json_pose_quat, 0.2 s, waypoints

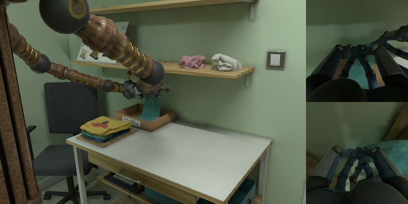R 996 152 211, 89 34 -30, -46 66 -59, 5, tips 0 -13 174, 11 2 173, 2 12 174, -9 -2 172. L 989 245 183, 89 -35 -30, -1 -66 75, 8, tips 0 16 177, 12 1 176, -2 -12 176, -9 0 174. Base. Camera -358 -874 617, 76 59 -28, 61 -79 -4
{"right": {"position": [0.996, 0.152, 0.211], "rotation": [0.583, -0.401, 0.701, -0.091], "gripper": 0.005, "thumb": [0.000, -0.013, 0.174], "index": [0.011, 0.002, 0.173], "middle": [0.002, 0.012, 0.174], "ring": [-0.009, -0.002, 0.172]}, "left": {"position": [0.989, 0.245, 0.183], "rotation": [0.352, 0.778, 0.210, 0.476], "gripper": 0.008, "thumb": [0.000, 0.016, 0.177], "index": [0.012, 0.001, 0.176], "middle": [-0.002, -0.012, 0.176], "ring": [-0.009, 0.000, 0.174]}, "base": [0.000, 0.000, 0.000]}

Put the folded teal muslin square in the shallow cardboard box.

{"right": {"position": [0.999, 0.148, 0.198], "rotation": [0.566, -0.403, 0.714, -0.083], "gripper": 0.000, "thumb": [0.000, 0.001, 0.165], "index": [-0.011, 0.000, 0.158], "middle": [0.000, -0.011, 0.158], "ring": [0.010, 0.000, 0.159]}, "left": {"position": [0.993, 0.247, 0.167], "rotation": [0.343, 0.790, 0.221, 0.458], "gripper": 0.000, "thumb": [0.000, -0.003, 0.165], "index": [-0.016, 0.000, 0.156], "middle": [0.000, 0.015, 0.157], "ring": [0.014, 0.000, 0.157]}}
